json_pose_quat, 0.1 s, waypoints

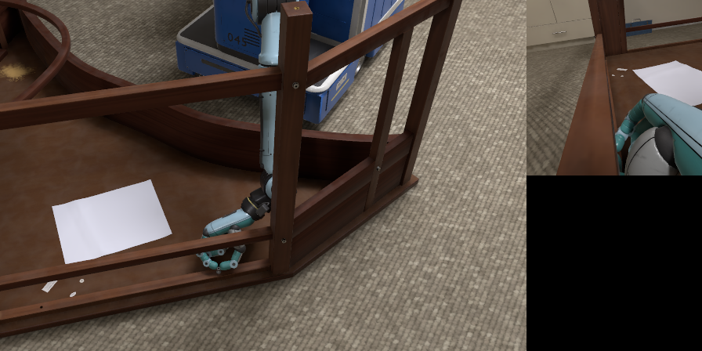R 972 312 50, 60 25 -76, 39 -92 0, 0, tips 20 43 128, 22 65 130, 8 53 75, -12 51 67, -26 49 61. Camera 1666 824 1287, -60 -34 -72, -51 86 2
{"arm": {"position": [0.972, 0.312, 0.050], "rotation": [0.069, -0.919, -0.185, -0.340], "gripper": 0.000, "thumb": [0.020, 0.043, 0.128], "index": [0.022, 0.065, 0.130], "middle": [0.008, 0.053, 0.075], "ring": [-0.012, 0.051, 0.067], "little": [-0.026, 0.049, 0.061]}}

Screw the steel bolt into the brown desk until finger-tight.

{"arm": {"position": [0.974, 0.313, 0.050], "rotation": [0.125, -0.875, -0.337, -0.324], "gripper": 0.001, "thumb": [0.020, 0.041, 0.128], "index": [0.022, 0.067, 0.130], "middle": [0.008, 0.052, 0.077], "ring": [-0.012, 0.050, 0.067], "little": [-0.025, 0.049, 0.061]}}
